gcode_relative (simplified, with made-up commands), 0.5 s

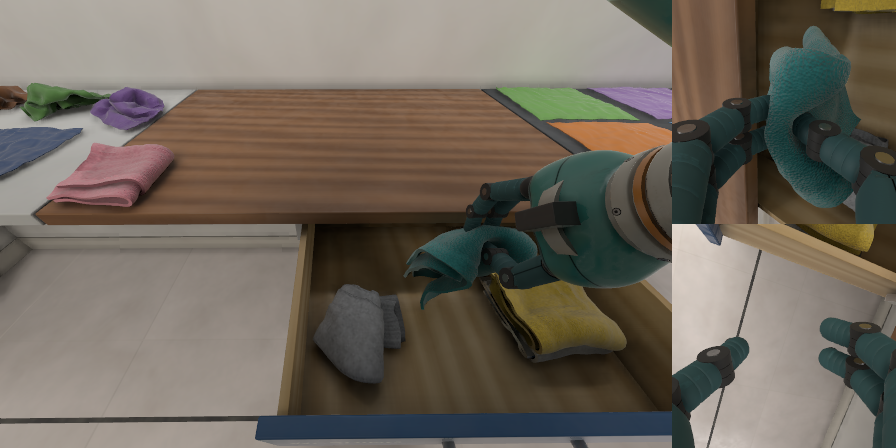R 305 -498 853, 13 24 -96, 91 36 21, 48, tips 0 -33 146, 12 32 147, -12 32 147. L 371 -170 835, 59 0 -81, -81 -1 -59, 7, tips 0 13 145, 12 -11 147, -12 -11 146. Base. Head 0 45. Camera 190 0 1036, 71 0 -71, 0 -100 0

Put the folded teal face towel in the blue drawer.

T2 G91 G1 X24.5 Y-1.9 Z-38.4 A0.2 B-9.8 C0.2 S0.0
